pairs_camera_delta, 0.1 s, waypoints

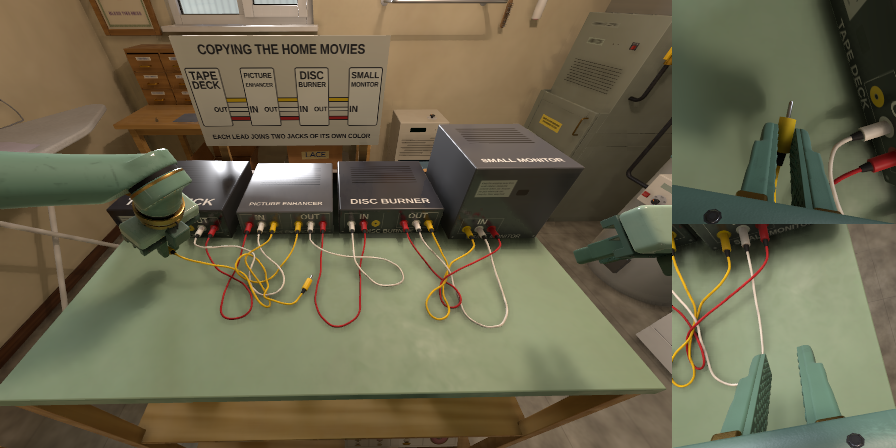R 378 45 371, 1 38 93, 100 -1 -1, 22. L -341 48 521, -39 54 75, 48 -57 67, 12. Base. Head 0 41. Camera 453, 0 -75 -66

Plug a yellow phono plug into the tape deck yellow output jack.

R: position x=+0 y=+0 z=+0 rotation rx=+0.8 ry=-0.3 rz=-0.3 | L: position x=-3 y=-9 z=+12 rotation rx=-0.2 ry=+15.2 rz=+13.1 grip=-11 | base forward=+0 left=+0 turn_left=+0.0 | head pan=-0.8 tilt=-0.2
